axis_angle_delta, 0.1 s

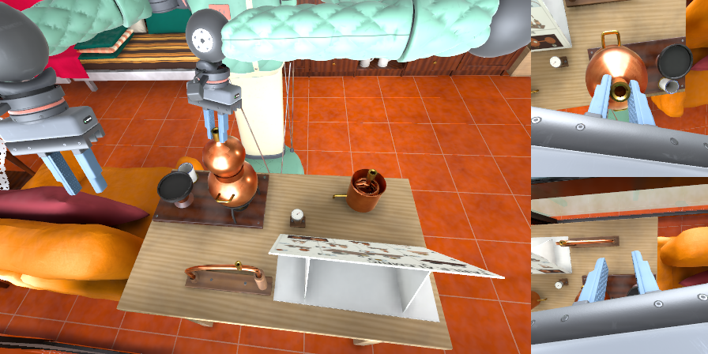R 801 -180 442, 34 3 -94, 9 -100 0, 34. L 593 -14 341, 28 -12 -95, -41 -91 0, 23. Camera 1022 148 762, -58 -8 -81, -3 100 -8

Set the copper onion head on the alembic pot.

right position: 0.0 0.0 0.0; rotation: 0.81 -0.08 0.58 0.1
left position: -0.1 0.0 -0.5; gripper: 1.4
